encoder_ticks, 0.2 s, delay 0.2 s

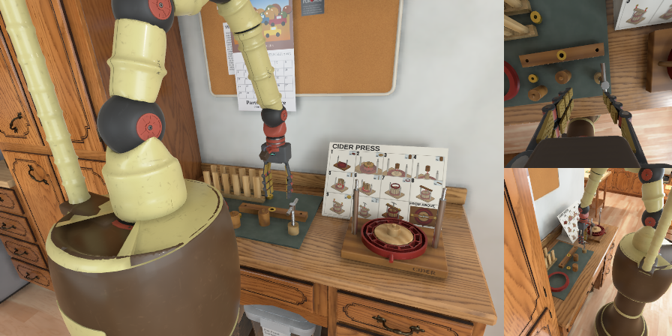R joints 7 21 41 97 0 21 -9, 513 -58 182, -1 0 -100, 5 -100 0, 64. Torso joints 415. Base. Camera -343 -541 699, 76 52 -39, 53 -84 -9
2126,2286,2517,3152,2043,2287,1944,64,415,0,0,2048

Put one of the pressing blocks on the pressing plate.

2024,2347,2523,3104,2059,2269,2024,64,415,0,0,2048
